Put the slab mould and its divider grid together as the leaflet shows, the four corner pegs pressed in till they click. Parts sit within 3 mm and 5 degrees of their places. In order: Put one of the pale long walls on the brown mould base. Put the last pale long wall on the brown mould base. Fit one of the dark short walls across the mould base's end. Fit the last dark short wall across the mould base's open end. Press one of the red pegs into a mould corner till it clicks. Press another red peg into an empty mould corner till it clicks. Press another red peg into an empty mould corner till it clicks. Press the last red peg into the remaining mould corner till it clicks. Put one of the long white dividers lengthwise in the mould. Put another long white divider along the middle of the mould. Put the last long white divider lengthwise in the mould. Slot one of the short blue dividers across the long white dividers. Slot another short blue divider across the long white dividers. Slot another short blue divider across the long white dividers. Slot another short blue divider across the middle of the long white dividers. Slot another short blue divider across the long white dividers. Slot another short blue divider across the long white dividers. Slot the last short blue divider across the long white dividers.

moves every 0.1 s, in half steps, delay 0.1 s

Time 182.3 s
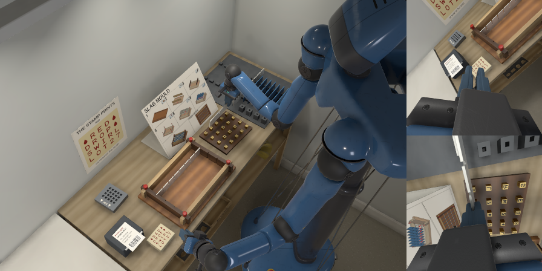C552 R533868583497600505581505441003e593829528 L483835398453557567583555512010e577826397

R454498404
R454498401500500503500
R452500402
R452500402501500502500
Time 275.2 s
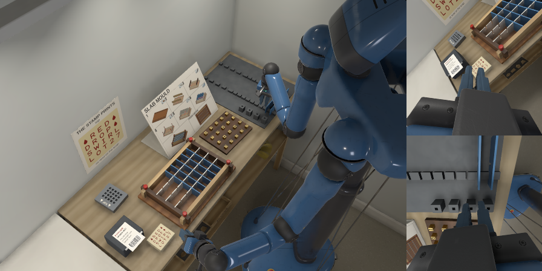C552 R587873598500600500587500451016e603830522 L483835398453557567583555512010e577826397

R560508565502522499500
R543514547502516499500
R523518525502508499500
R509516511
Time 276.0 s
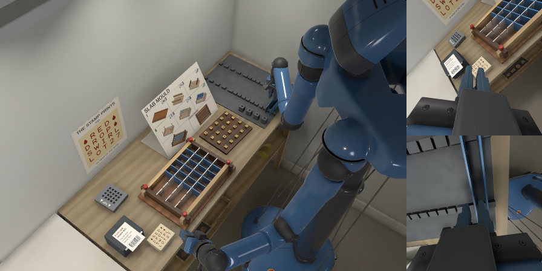C552 R597877609500600500581500441016e602830530 L483835398453557567583555512010e577826397

R506514511
R512530518
R513542516
R508546509
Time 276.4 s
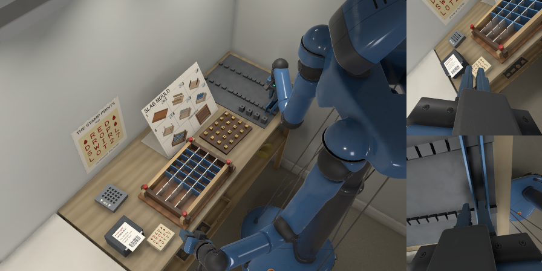C552 R599883611500600500581500441016e603829532 L483835398453557567583555512010e577826397

R504536505
R501522502
R500510500
hold
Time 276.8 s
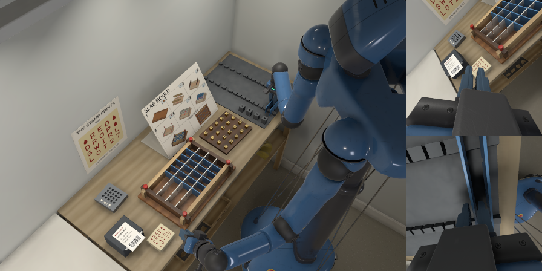C552 R599889612500600500581500441016e603829532 L483835398453557567583555512010e577826397

hold
hold
R500500500500500500484
hold
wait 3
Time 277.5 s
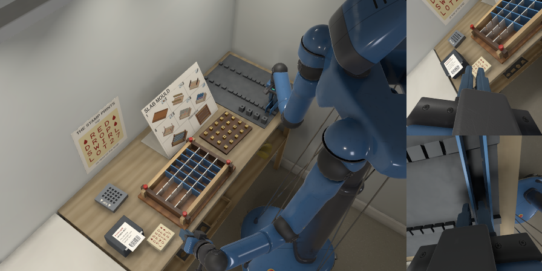C552 R599889612500600500581500441009e603829532 L483835398453557567583555512010e577826397

hold
R501488502
R501466502
R499440498503500500500
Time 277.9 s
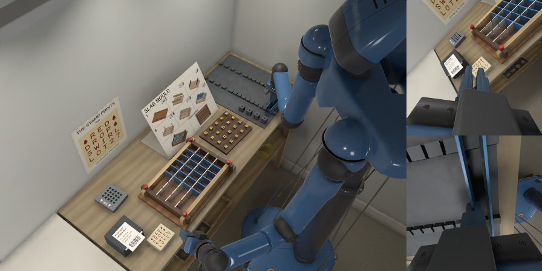C552 R599887612500600500581500441003e603829532 L483835398453557567583555512010e577826397

R495416497506498501500
R479414483508494501500
R458428464511488501500
R439452446510482500500
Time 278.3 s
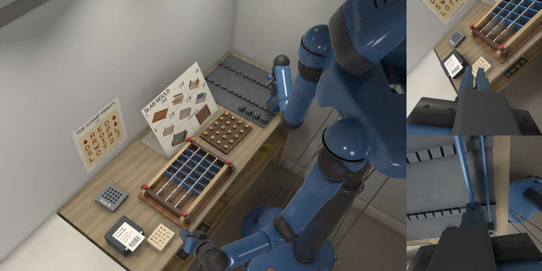C552 R596869610500600506583504444003e602830527 L483835398453557567583555512010e577826397

R426478433507476499500
R420496429503474500500
R418500427500474500500
R418502427500474500500
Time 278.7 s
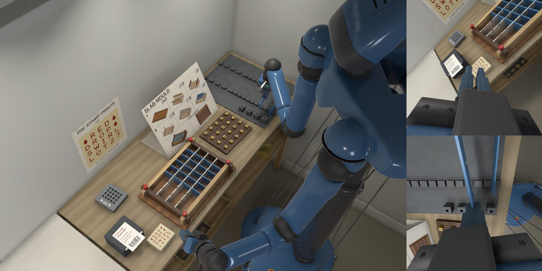C552 R579865595499599511591505460003e605830516 L483835398453557567583555512010e577826397

R421502427498476501500
R420502426497476500500
R420502426497474500500
R422502424498474501500
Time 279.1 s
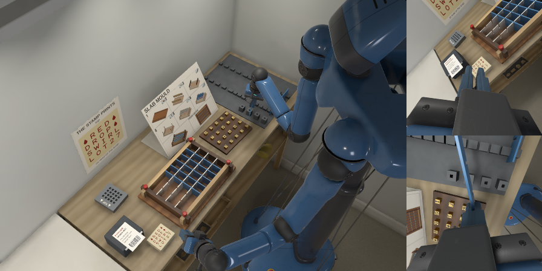C552 R561865580498599510597504477003e609830513 L483835398453557567583555512010e577826397

R422502422498474501500
R423502420498474501500
R426502421497474500500
R427502418497474500500
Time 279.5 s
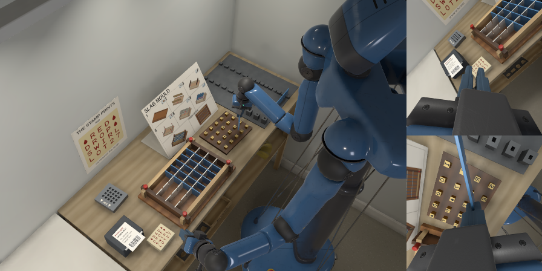C552 R544865563497599510600504497003e610830515 L483835398453557567583555512010e577826397

R428502417500474500500
R430502415500474500500
R431502414497474500500
R433500413499474498500
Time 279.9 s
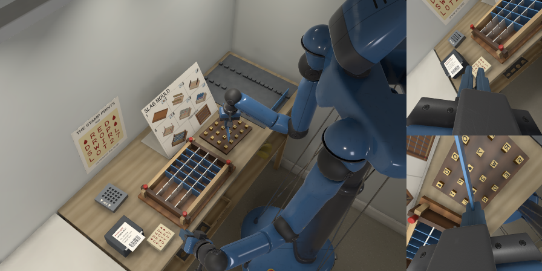C552 R528865545496599509599503517003e603830519 L483835398453557567583555512010e577826397

R434500412499474498500
R437500409499474498500
R440500409500474500500
R440500409500474500500
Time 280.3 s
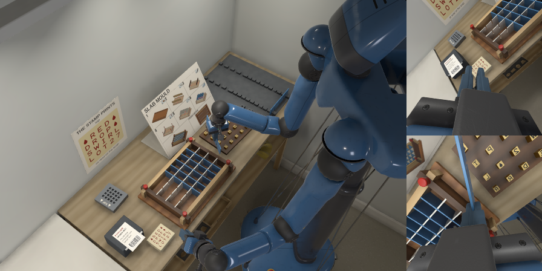C552 R514865525495600508593501536003e592830519 L483835398453557567583555512010e577826397

R441500407500474500500
R442500405502474499500
R445500406502474499500
R445500406500474500500
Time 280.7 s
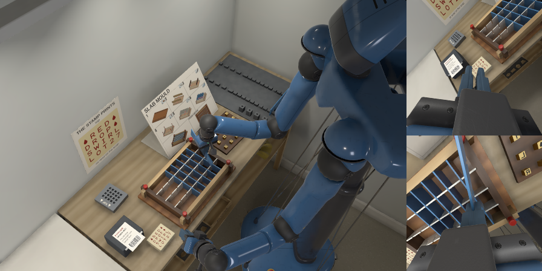C552 R501866505495599509585500553003e578827514 L483835398453557567583555512010e577826397

R445500406500474500500
R448498406502474499500
R448500406505474496500
R450504409505476493500
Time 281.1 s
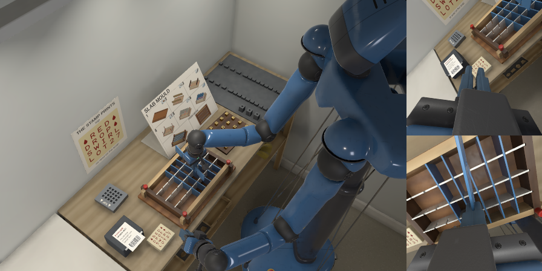C552 R490866487494599509574498567003e568822507 L483835398453557567583555512010e577826397

R455508418505478491500
R467512437504482489500
R480516459504488492500
R489516480502494496500
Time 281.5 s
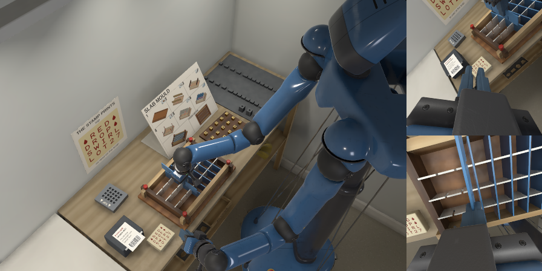C552 R480868469501599514561489579003e551810495 L483835398453557567583555512010e577826397

R497508493
R500502500
R501500502
R500500500
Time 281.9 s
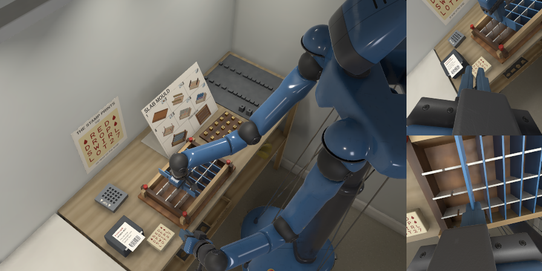C552 R479870468501599514560488579003e550809494 L483835398453557567583555512010e577826397

hold
hold
hold
hold
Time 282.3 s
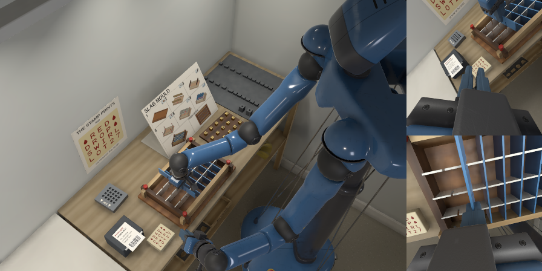C552 R479870467501599514560488579003e550808494 L483835398453557567583555512010e577826397

R503498500
hold
hold
hold
R500506500
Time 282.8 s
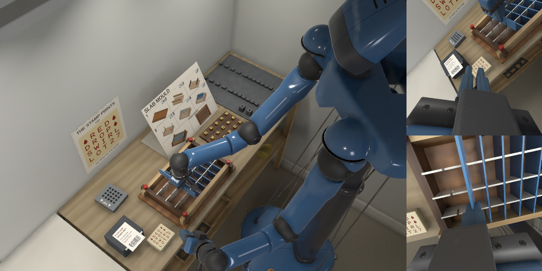C552 R479870467501599514560488579003e550809494 L483835398453557567583555512010e577826397

R502510499
R502510499
R502508499
R503504497
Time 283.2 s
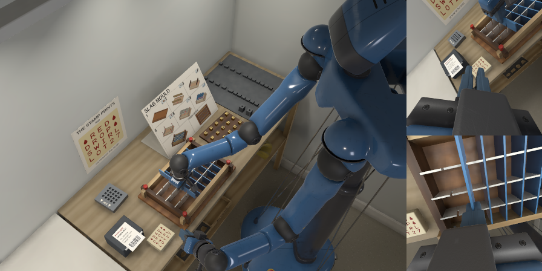C552 R479872467501599514560488579003e550809494 L483835398453557567583555512010e577826397

R503502497
R503504500499498498500
R501506502496498495500
R498504501495500494500
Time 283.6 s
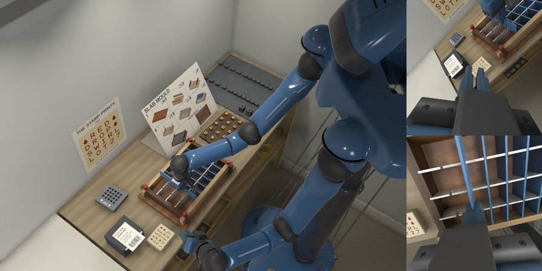C552 R480873467502599513559488580003e550808494 L483835398453557567583555512010e577826397

R498504501496500495500
R500506500496500495500
R500506500
R500502500499500498500
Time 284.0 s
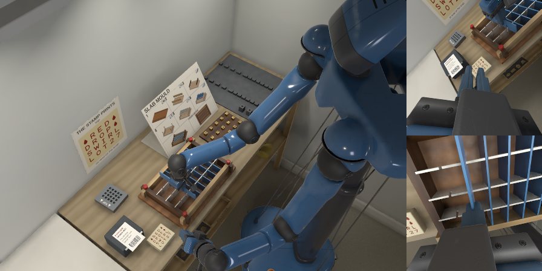C552 R479874467506599510558488580003e548807494 L483835398453557567583555512010e577826397

hold
hold
R501508502
R501516502
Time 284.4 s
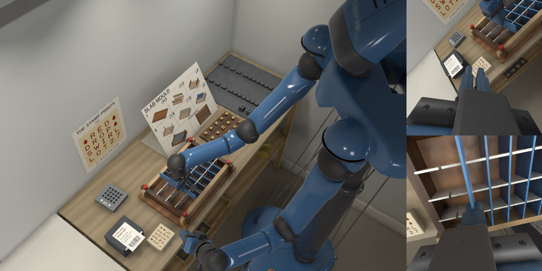C552 R479875467506599510558488580003e548807494 L483835398453557567583555512010e577826397

R500516500
R499512498
R500508500
R500506500
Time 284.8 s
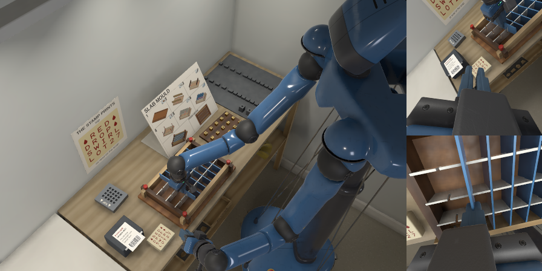C552 R479879467507599510558488580003e547806494 L483835398453557567583555512010e577826397

R500506500
R499502498
R497502497
R497504497
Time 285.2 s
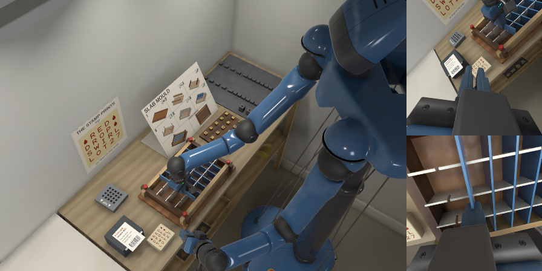C552 R479879467507599510558488580003e546805493 L483835398453557567583555512010e577826397

R499504498495500504500
R499504498489500509500
R500504500485500510500
R500504500486500508500
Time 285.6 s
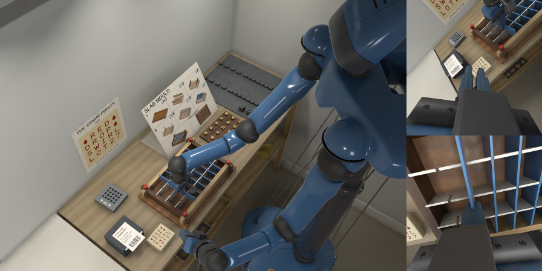C552 R479881467503600505559495581003e550810496 L483835398453557567583555512010e577826397

R502502499494500505500
hold
R500500500
hold
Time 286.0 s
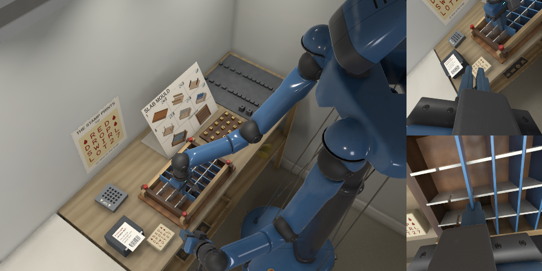C552 R479881467499600500559500581003e552811498 L483835398453557567583555512010e577826397

R500502500
R500512500
R500522500
R500520500
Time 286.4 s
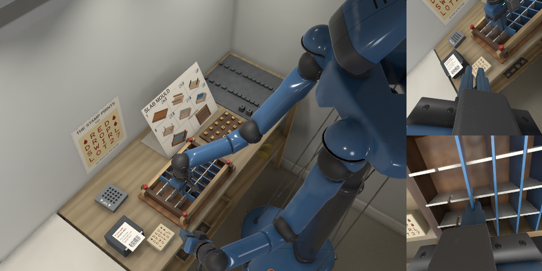C552 R479883467499600500559500581003e551811497 L483835398453557567583555512010e577826397

R500512500
hold
hold
R501502502500500500513
hold
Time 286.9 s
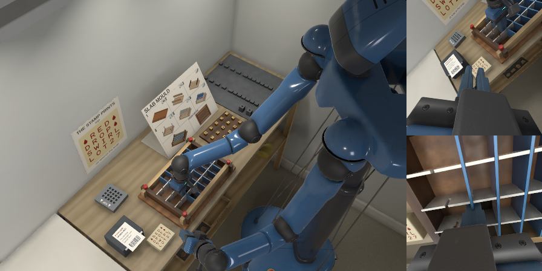C552 R479885467500600500559500581003e551810497 L483835398453557567583555512010e577826397

hold
hold
R500500500
hold
